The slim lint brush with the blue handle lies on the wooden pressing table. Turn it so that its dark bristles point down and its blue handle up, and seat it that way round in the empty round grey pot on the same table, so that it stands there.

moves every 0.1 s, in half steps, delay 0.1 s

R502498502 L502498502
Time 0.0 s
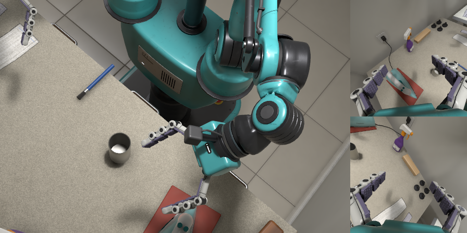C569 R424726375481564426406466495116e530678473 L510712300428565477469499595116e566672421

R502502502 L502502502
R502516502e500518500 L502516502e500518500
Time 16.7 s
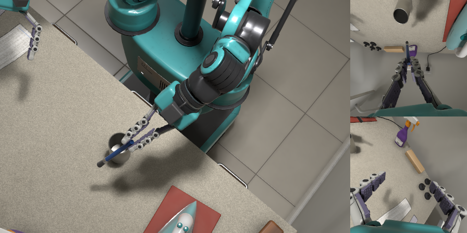C569 R424744375481564426406466495116e530695473 L499742328441573467571529436010e589702441

L479496532520492455500
L479496532518488455500
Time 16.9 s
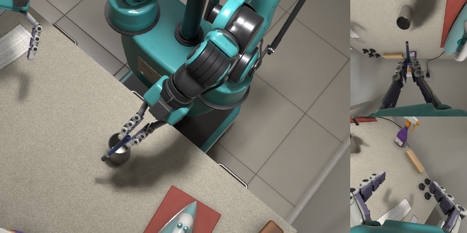C569 R424744375481564426406466495116e530695473 L497742330452583471576523439010e592699434

L479494532516488456500
L481494531515486460500
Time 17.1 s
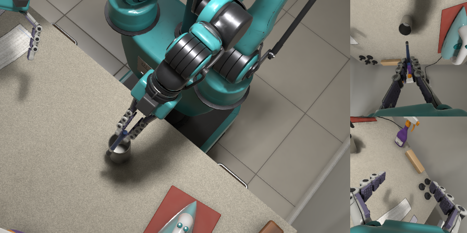C569 R424744375481564426406466495116e530695473 L495742333464590473581515443010e592696425

L483496529512488464500
L489498524510490472500
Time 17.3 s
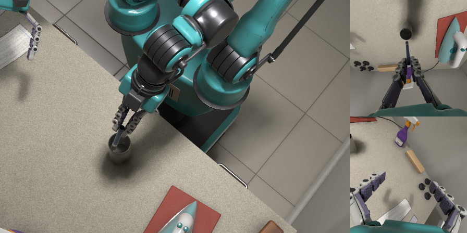C569 R424744375481564426406466495116e530695473 L494742335476594475584508447010e590693419

L491498521507494479500
L495496513505496487500
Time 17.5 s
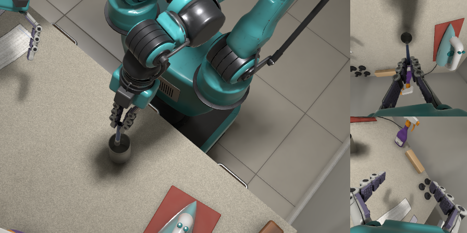C569 R424744375481564426406466495116e530695473 L493742337484596477586502449010e588691415

hold
hold
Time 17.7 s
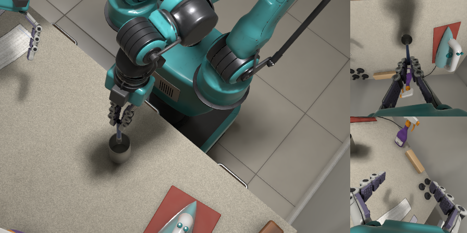C569 R424744375481564426406466495116e530695473 L492741338487597478586500449010e587691413

hold
L502516502
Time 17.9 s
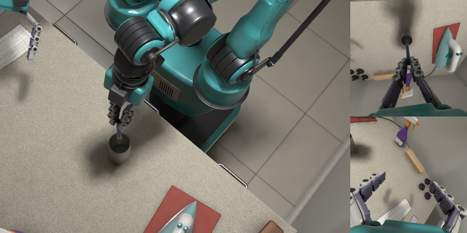C569 R424744375481564426406466495116e530695473 L492741338487597478586500449010e587691413

L499534504
L499558504
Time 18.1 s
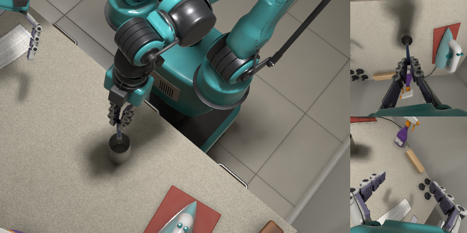C569 R424744375481564426406466495116e530695473 L492744338487597478586500449010e587691413

L502574502
L502586502
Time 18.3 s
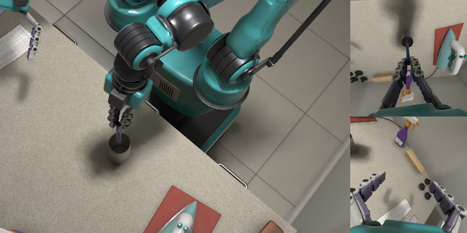C569 R424744375481564426406466495116e530695473 L492750338487597478586500449010e588691414

L503588503
L502576502
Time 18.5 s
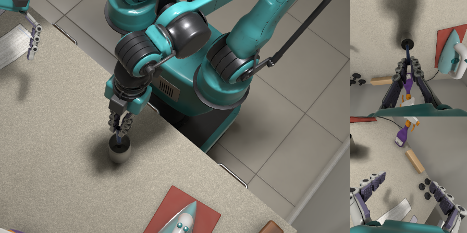C569 R424744375481564426406466494116e530695473 L492758338486597478586501449010e588691414

L502562502
L502544500
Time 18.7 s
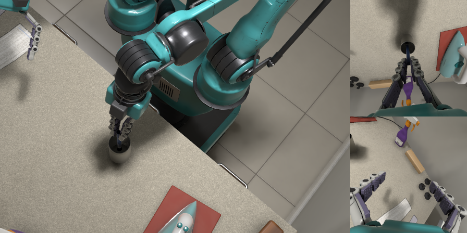C569 R424744375481564426406466494116e530695473 L492764338486597478586501449010e587691413

L502530500
L502516500
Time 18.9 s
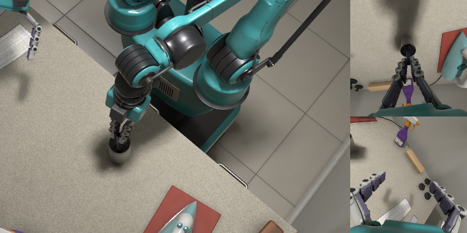C569 R424744375481564426406466495116e530695473 L492768338487597478586501449010e587691413

hold
hold
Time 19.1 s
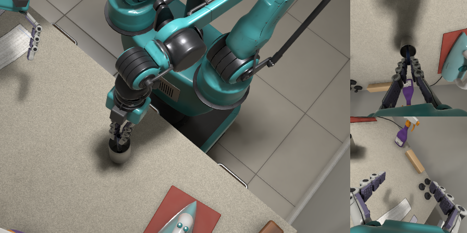C569 R424744375481564426406466494116e530695473 L492769338487597478586501449010e587690413

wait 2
L502500502
L502506502
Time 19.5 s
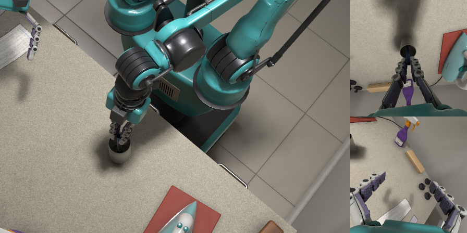C569 R424744375481564426406466494116e530695473 L492769338487597478586501449010e587690413

L502510502
L502510500
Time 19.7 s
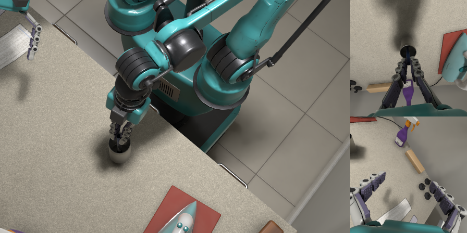C569 R424744375481564426406466494116e530695473 L492770338487597478586501449010e586690413

L502510500
L502510500
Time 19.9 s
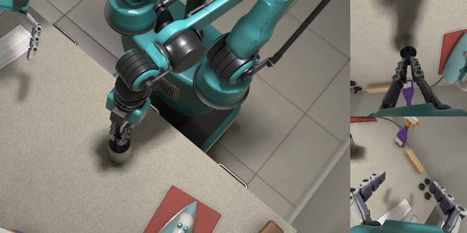C569 R424744375481564426406466495116e530695473 L492771338487597478586501449010e586690412

L502498502
hold
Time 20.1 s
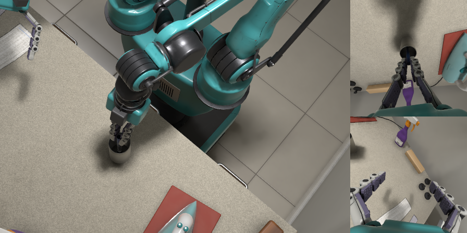C569 R424744375481564426406466495116e530695473 L492771338486597478586500449010e586690412

hold
hold
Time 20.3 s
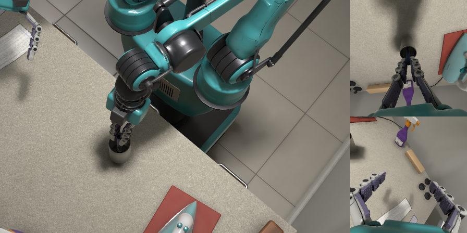C569 R424744375481564426406466494116e530695473 L492771338487597478586500449010e586690412

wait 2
L502498500500500500540
L502498500500500498540
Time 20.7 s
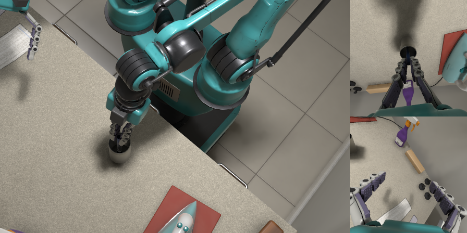C569 R424744375481564426406466494116e530695473 L492771338487597478586500449010e586690412

L502498500500500498540
L502496502500500500540
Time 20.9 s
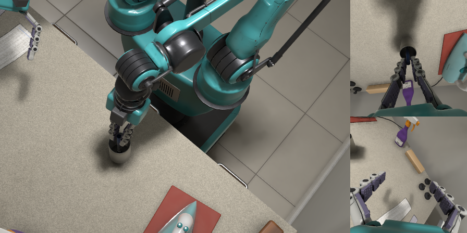C569 R424744375481564426406466495116e530695473 L492771338487597478586500449035e586690412

L502496502500500500525
hold
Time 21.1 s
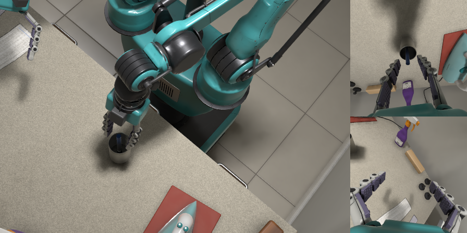C569 R424744375481564426406466494116e530695473 L492771338487597478586500449052e586690412

hold
hold
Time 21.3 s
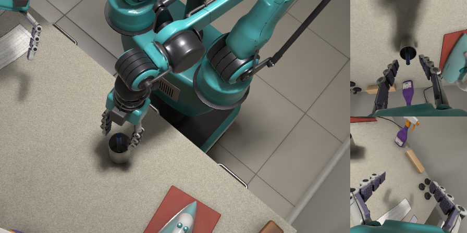C569 R424744375481564426406466494116e530695473 L492771338487597478586500449060e586690412

L502496500
L503482505
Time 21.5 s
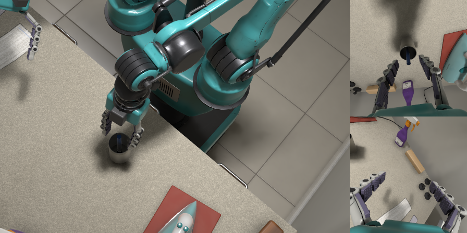C569 R424744375481564426406466494116e530695473 L492771338487597478586500449060e586690412

L505464507
L509436514
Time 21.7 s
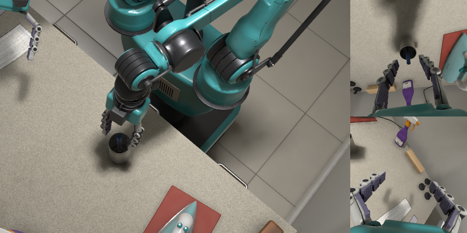C569 R424744375481564426406466494116e530695473 L492769339487597478586500449060e587691413

L512414519
L514402521
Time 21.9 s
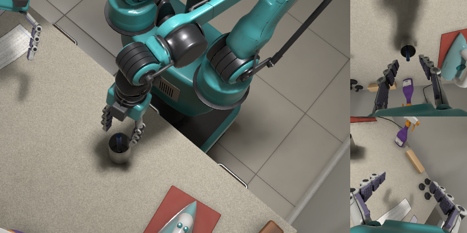C569 R424744375481564426406466494116e530695473 L493762340487597478586500449060e589691414

L514400521
L511416517
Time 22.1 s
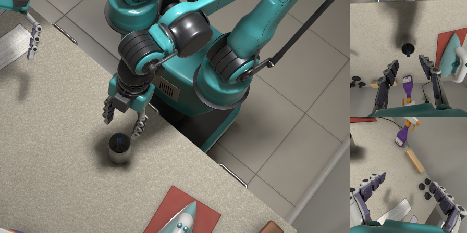C569 R424744375481564426406466494116e530695473 L494753342487597478586500449060e591692415

L507436514
L504462509
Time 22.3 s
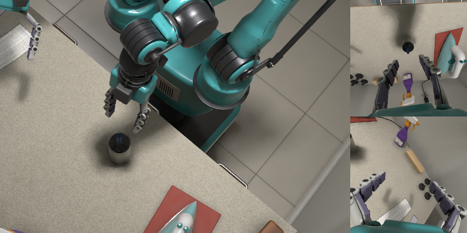C569 R424744375481564426406466494116e530695473 L495747343487597478586500449060e592693415

L503480505
hold
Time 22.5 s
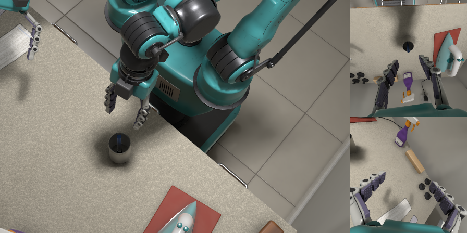C569 R424744375481564426406466494116e530695473 L495745343487597478586500449060e592693415

hold
hold
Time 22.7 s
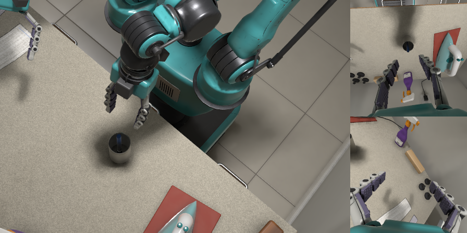C569 R424744375481564426406466494116e530695473 L495745343487597478586500449060e592693415

hold
hold
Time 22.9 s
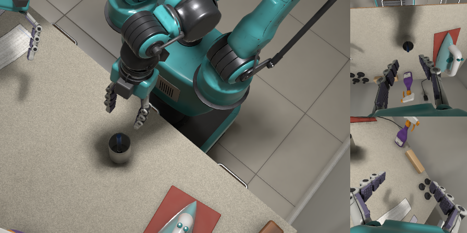C569 R424744375481564426406466494116e530695473 L495745343487597478586500449060e592693415

hold
hold
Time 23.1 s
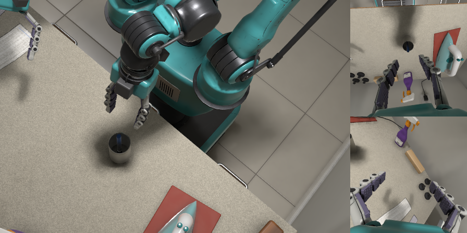C569 R424744375481564426406466494116e530695473 L495745343487597478586500449060e592693415

hold
hold
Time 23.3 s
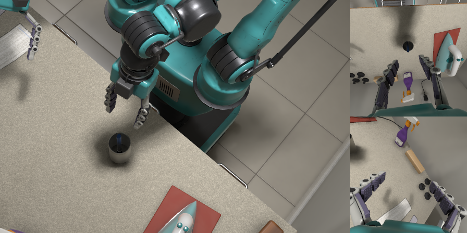C569 R424744375481564426406466494116e530695473 L495745343487597478586500449060e592693415

done
